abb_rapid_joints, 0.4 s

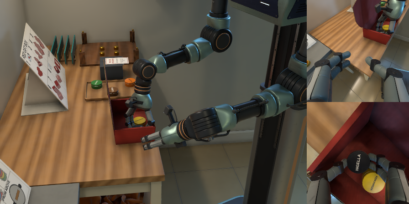R joints -5 -1 88 7 -73 61, 423 -199 25, 18 13 -98, 46 -89 -3, 43, tips 0 -30 145, 12 30 146, -12 30 146. L joints 0 -4 89 46 -72 0, 486 44 144, 29 -73 -62, -96 -23 -17, 34, tips 0 26 146, 12 -25 147, -12 -25 147. Torso joints 915. Base. Camera 922 894 834, -40 -77 -50, -89 46 0
T_ROB_R: MoveAbsJ [-5.3,-1.3,88.2,6.5,-72.6,61.2], vmax, fine, tool0;
T_ROB_R: g_MoveTo 43.5;
T_ROB_R: Set_thumb [0.0,-30.3,145.1];
T_ROB_R: Set_index [11.5,30.4,146.4];
T_ROB_R: Set_middle [-11.5,30.2,146.2];
T_ROB_L: MoveAbsJ [0.2,-3.6,88.9,46.4,-72.4,0.3], vmax, fine, tool0;
T_ROB_L: g_MoveTo 34.3;
T_ROB_L: Set_thumb [0.0,26.3,145.6];
T_ROB_L: Set_index [11.5,-24.7,147.0];
T_ROB_L: Set_middle [-11.5,-25.4,146.6];
Set_torso [915.1];
Set_base [0.0,0.0,0.0];

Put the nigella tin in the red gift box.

T_ROB_R: MoveAbsJ [-5.3,-1.1,88.0,6.8,-72.4,61.2], vmax, fine, tool0;
T_ROB_R: g_MoveTo 53.7;
T_ROB_R: Set_thumb [0.0,-35.8,145.3];
T_ROB_R: Set_index [11.5,35.8,146.5];
T_ROB_R: Set_middle [-11.5,35.5,146.3];
T_ROB_L: g_MoveTo 34.6;
T_ROB_L: Set_thumb [0.0,26.4,145.8];
T_ROB_L: Set_index [11.5,-24.8,146.9];
T_ROB_L: Set_middle [-11.5,-26.2,146.8];
